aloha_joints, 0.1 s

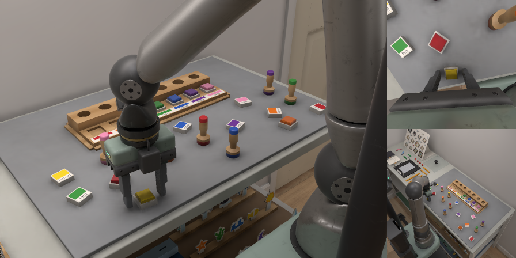R joints -28 4 19 129 -2 47 58, 281 257 889, 0 0 -100, -17 -99 0, 54. Torso joints 401. Camera -229 556 1371, 67 -54 -51, -64 -77 -1
[-0.491, 0.066, 0.338, 2.254, -0.028, 0.823, 1.015, 0.49, 0.401]

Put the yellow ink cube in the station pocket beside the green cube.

[-0.491, 0.066, 0.338, 2.254, -0.029, 0.823, 1.015, 0.20, 0.401]
